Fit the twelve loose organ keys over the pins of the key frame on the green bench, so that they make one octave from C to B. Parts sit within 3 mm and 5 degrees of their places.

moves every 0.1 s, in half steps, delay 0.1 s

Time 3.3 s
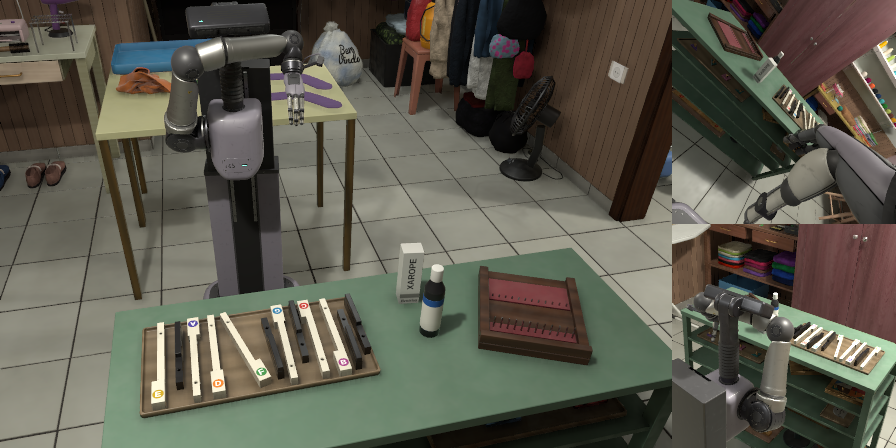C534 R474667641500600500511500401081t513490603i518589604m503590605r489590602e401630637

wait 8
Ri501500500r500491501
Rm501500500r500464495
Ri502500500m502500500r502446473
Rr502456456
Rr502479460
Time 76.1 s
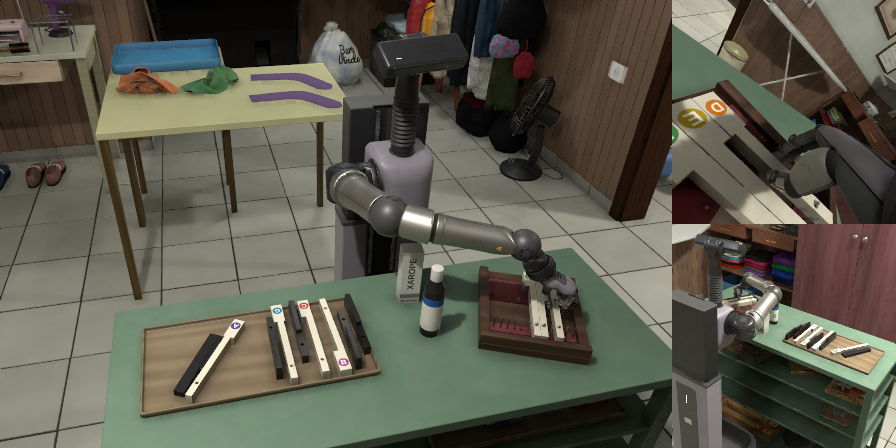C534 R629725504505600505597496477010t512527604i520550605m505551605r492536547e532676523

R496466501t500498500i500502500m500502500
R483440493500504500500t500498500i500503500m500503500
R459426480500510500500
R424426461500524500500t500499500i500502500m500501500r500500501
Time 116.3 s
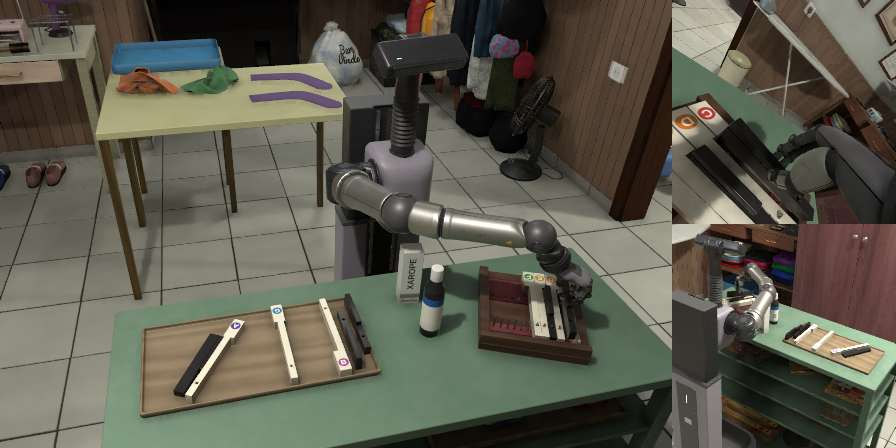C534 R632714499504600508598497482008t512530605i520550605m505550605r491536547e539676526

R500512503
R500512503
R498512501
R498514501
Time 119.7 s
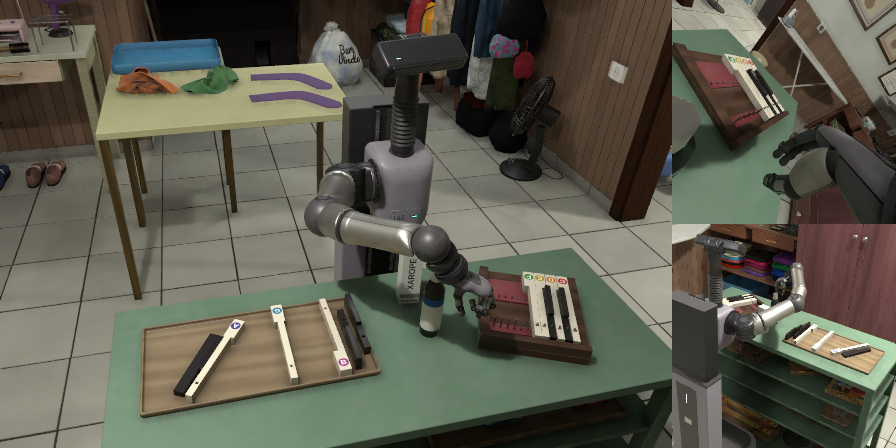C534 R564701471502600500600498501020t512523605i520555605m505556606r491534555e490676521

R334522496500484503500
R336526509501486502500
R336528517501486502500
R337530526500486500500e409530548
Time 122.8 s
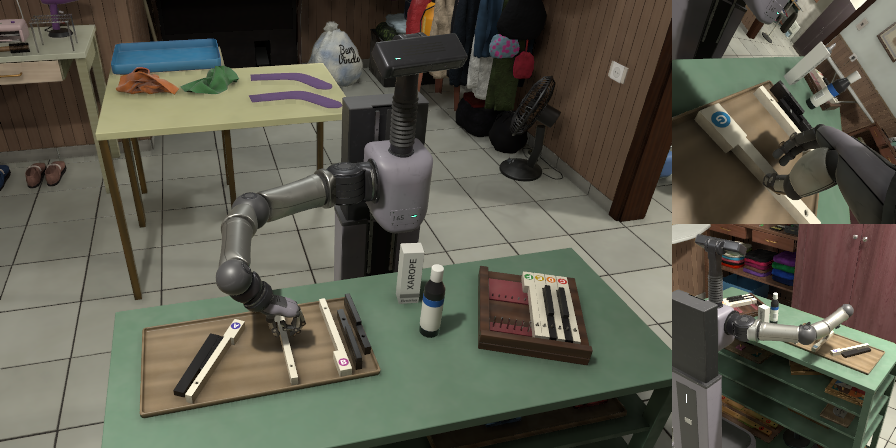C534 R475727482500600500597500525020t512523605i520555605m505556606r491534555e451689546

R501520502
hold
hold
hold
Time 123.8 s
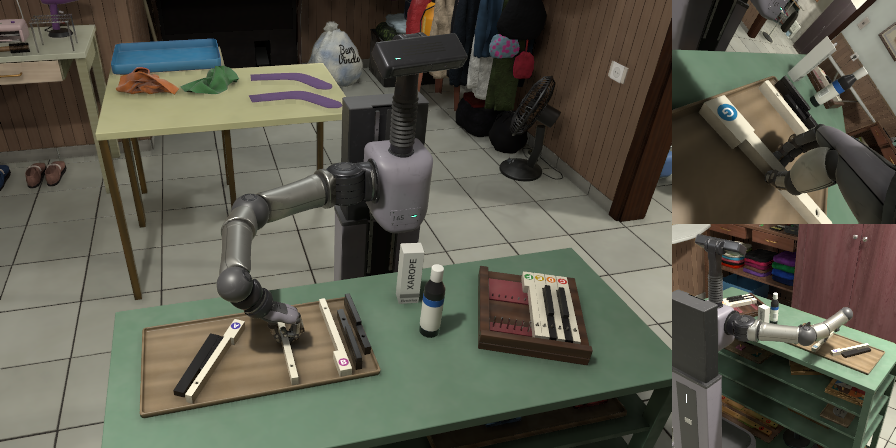C534 R475729482500600500597500525011t512527606i520551606m506551606r491534555e451690546

Rt502514495i499494498m499494497r500500497
Rt502519493i498492497m499492496
Rt502517494
R503492500r500500498
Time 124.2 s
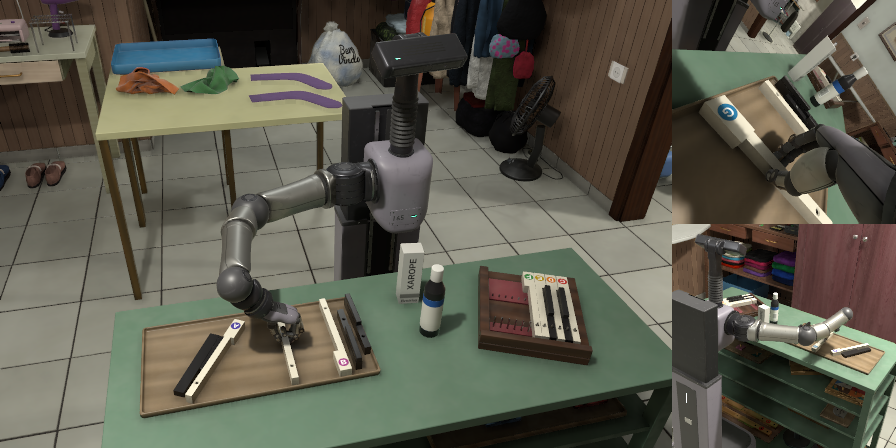C534 R474729482500600500597500525009t512529605i520550606m505550605r491534553e451690546

R503480500r500500498
R503462500i499491497r500500498
R501440502
R501428502r500501498
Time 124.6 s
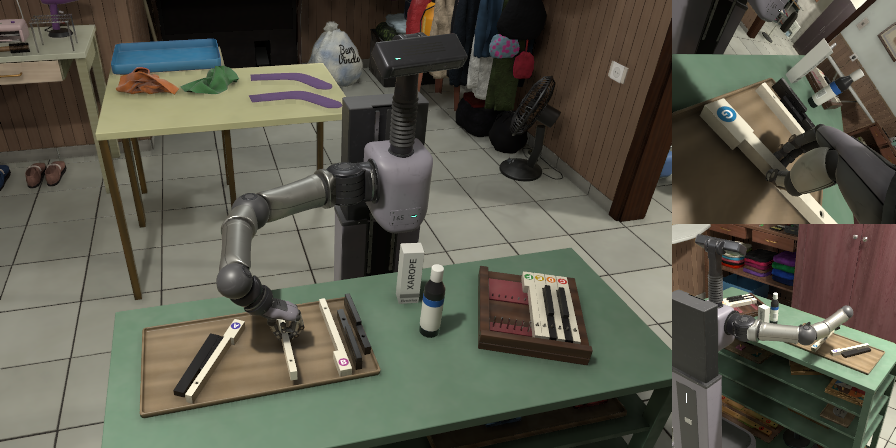C534 R475725482500600500597500525009t512529605i520550606m505550605r491534550e451689546

R501428502
R501442502
Rr500501498
R502482503
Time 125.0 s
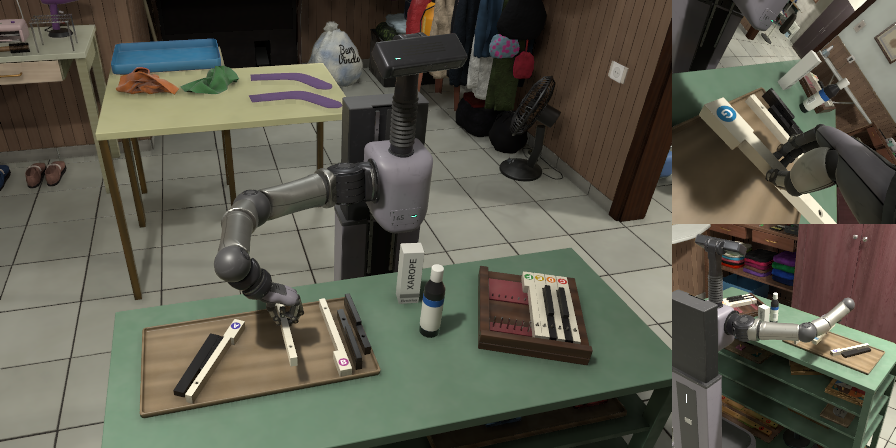C534 R475715482500600500597500525009t512529605i520550606m505550605r491535549e452686545

hold
hold
hold
R511486502e502504496
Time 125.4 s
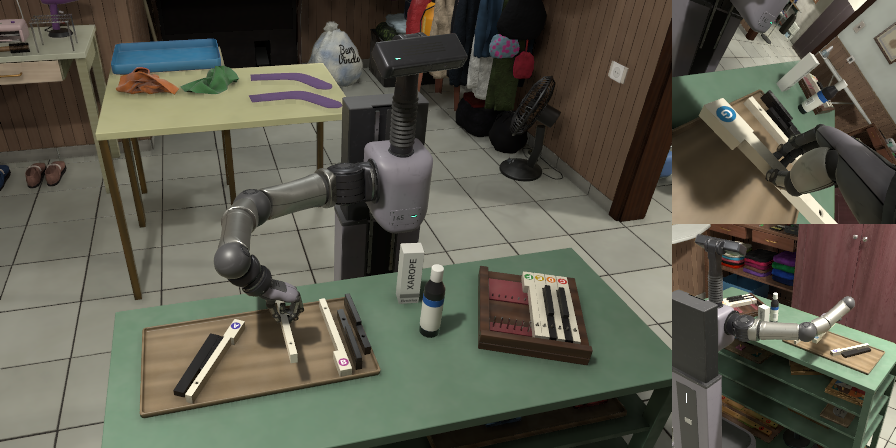C534 R475715482500600500597500525009t512529605i520550606m505550605r491536547e452686545

R523472506
R550454512
R575438521500502500500
R602424527502506499500
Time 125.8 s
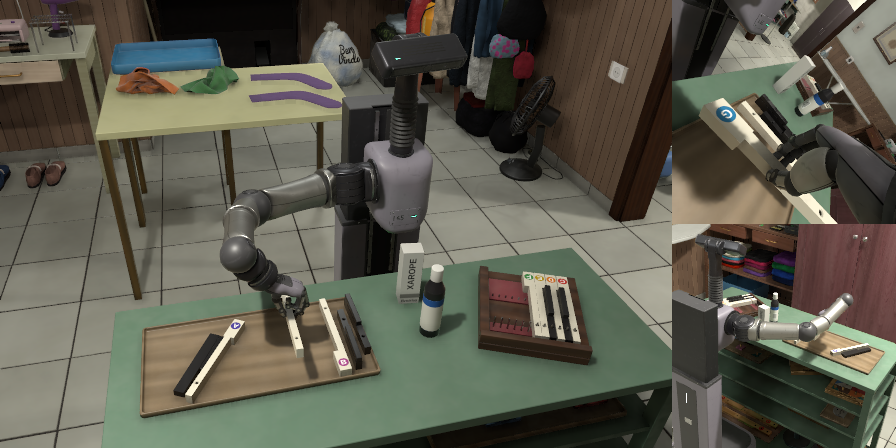C534 R481709483500600500597500525009t512529605i520550606m505550605r491536547e452685544

R622416532502508499500
R634412536502510499500
R643412537502510499500
R646416538502510499500e531472471
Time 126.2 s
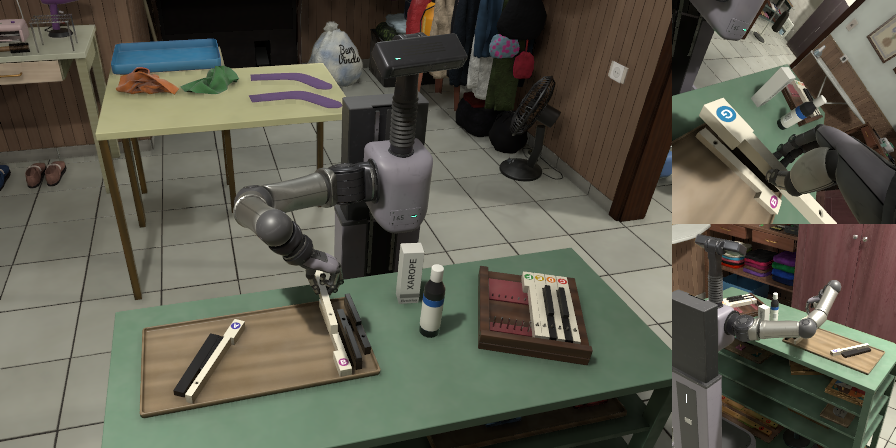C534 R501696488500600501598500520009t512529605i520550606m505550605r491536547e454681543

R648418538502512499500
R651424539502512499500t501517494m500493497r500501499
R654428539500514497500
R658438538500514497500
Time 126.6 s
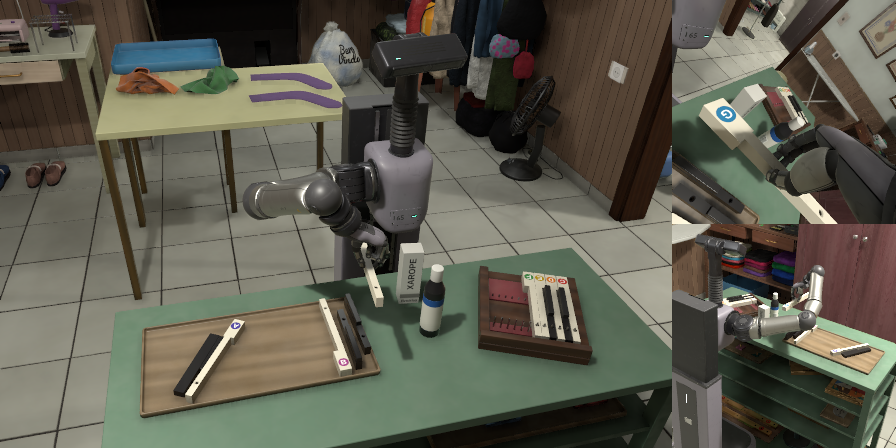C534 R525683494500600501599500513009t512529605i520550606m505550605r491536547e462675537

R661448539502514499500e570456461
R664462539502514499500e577460461
R666476538502514499500e581462463
R666498538500516497500e584466466
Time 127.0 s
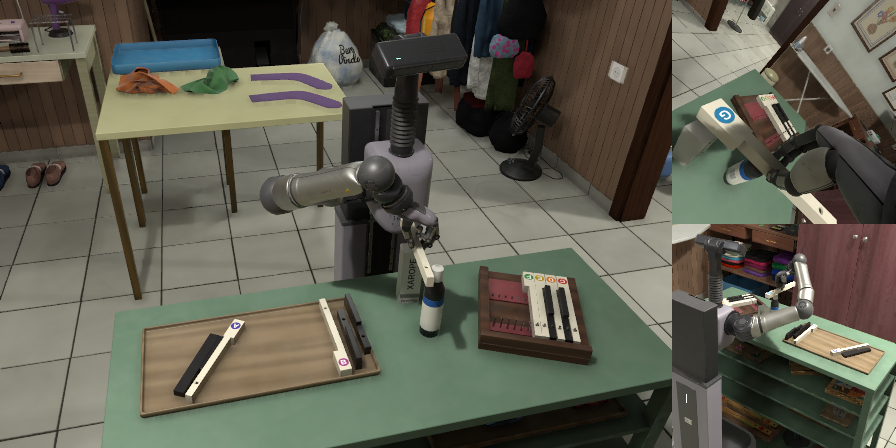C534 R551676500500600502600500505009t512529605i520550606m505550605r491537546e474667531

R664520537500516497500e584472471
R658546534502516499500e581484473
R652566533502516499500e584490473
R644584529502516499500e582500474
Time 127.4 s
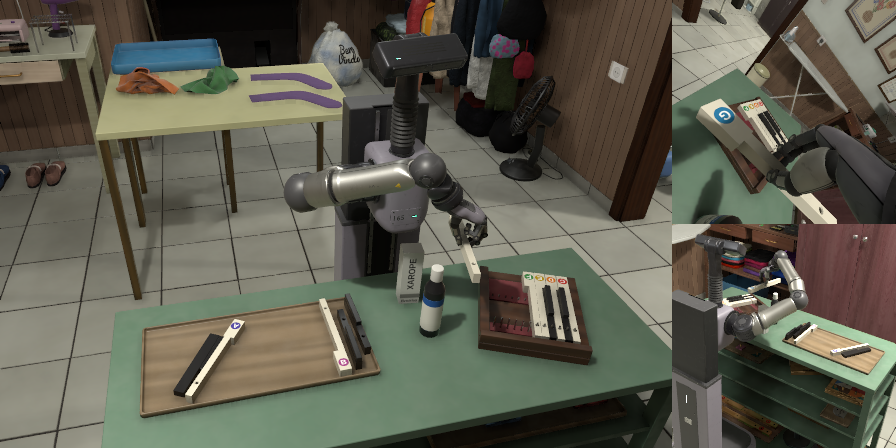C534 R576682505501600503600499496009t512529605i520550606m505550605r491537546e488664526

R636598527500516497500e583506476
R628610526500516497500e583514479
R616616524499514498500e582518482
R603614521499512498500e579524484
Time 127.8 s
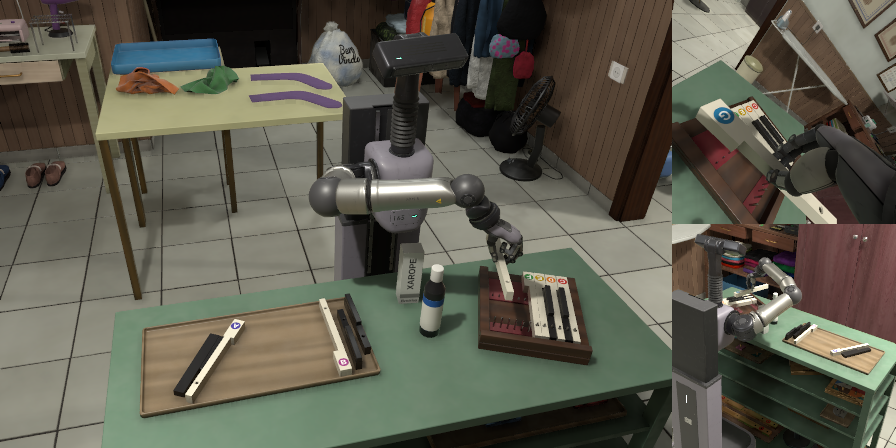C534 R598698509502600503599499488009t512529605i520550606m505550605r491537546e501665523

R585604517499508498500
R560584512
R539560507
R521534505
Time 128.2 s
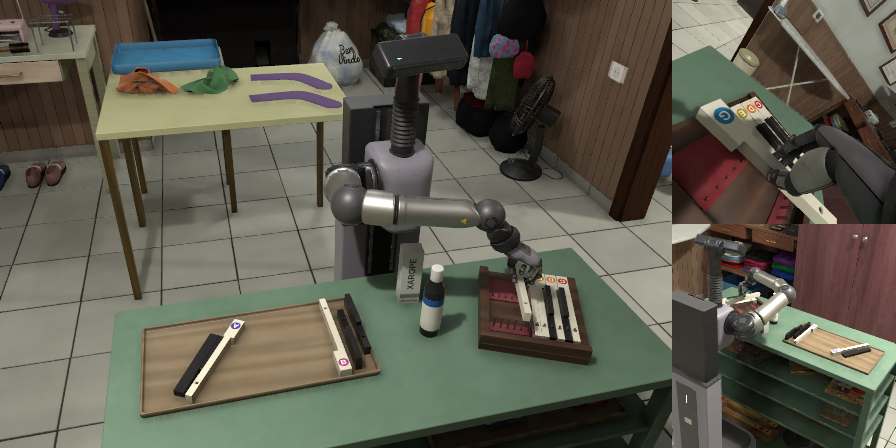C534 R609713512502600503599498484009t512529605i520550606m505550605r491537546e511668521

hold
hold
hold
hold
hold
